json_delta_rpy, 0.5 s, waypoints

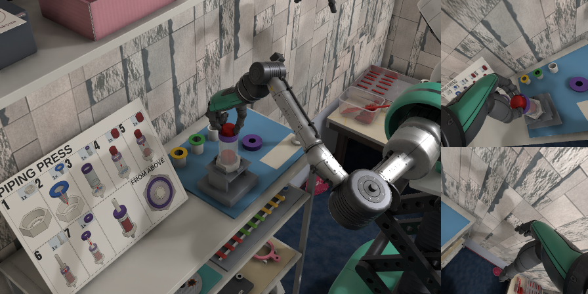R 514 -97 323, 0 0 -100, 100 0 0, 96, tips 15 -12 123, 21 106 124, 4 106 125, -13 107 122, -28 104 102. L 470 404 212, -1 -1 -100, -99 -14 1, 27, tips 15 -24 125, 24 -66 125, 6 -66 125, -10 -41 65, -21 -39 59. Camera -134 1256 1051, 45 -61 -66, -81 -59 -1

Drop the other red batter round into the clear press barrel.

{"right": {"position": {"x": 0.3, "y": 0.0, "z": -0.1}}, "left": {"position": {"x": -1.3, "y": -8.4, "z": 4.0}, "rotation": {"roll": -0.4, "pitch": -0.3, "yaw": -1.5}, "grip": 0.49, "thumb": {"thumb_x": -0.1, "thumb_y": 7.2, "thumb_z": -0.5}, "index": {"index_x": 0.0, "index_y": -11.4, "index_z": 0.0}, "middle": {"middle_x": 0.0, "middle_y": -11.5, "middle_z": 0.0}, "ring": {"ring_x": 0.0, "ring_y": 0.0, "ring_z": 1.0}, "little": {"little_x": 0.3, "little_y": 0.0, "little_z": 0.1}}}
